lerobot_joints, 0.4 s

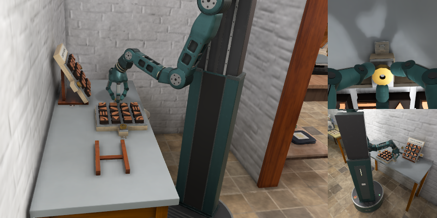R joints 92 11 95 9 -68 167, 79 -431 50, 0 0 -100, -18 98 0, 26, tips 0 -21 152, 19 11 152, -19 11 152. Torso joints 733. Base. Camera 1215 411 637, -81 -41 -41, -49 87 9
{"j1.pos": 92.2, "j2.pos": 11.3, "j3.pos": 95.4, "j4.pos": 8.7, "j5.pos": -67.7, "j6.pos": 167.1, "grip.pos": 18, "thumb_x.pos": 0.0, "thumb_y.pos": -20.7, "thumb_z.pos": 152.4, "index_x.pos": 18.7, "index_y.pos": 10.8, "index_z.pos": 152.4, "middle_x.pos": -19.1, "middle_y.pos": 11.0, "middle_z.pos": 152.4, "t1.pos": 732.5, "forward.pos": 0.0, "left.pos": 0.0, "turn_left.pos": 0.0}

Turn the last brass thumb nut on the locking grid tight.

{"j1.pos": 96.6, "j2.pos": 14.1, "j3.pos": 91.6, "j4.pos": 27.7, "j5.pos": -76.8, "j6.pos": 135.9, "grip.pos": 25, "thumb_x.pos": 0.0, "thumb_y.pos": -27.3, "thumb_z.pos": 152.6, "index_x.pos": 23.1, "index_y.pos": 13.0, "index_z.pos": 152.4, "middle_x.pos": -23.3, "middle_y.pos": 13.1, "middle_z.pos": 152.4, "t1.pos": 732.6, "forward.pos": 0.0, "left.pos": 0.0, "turn_left.pos": 0.0}
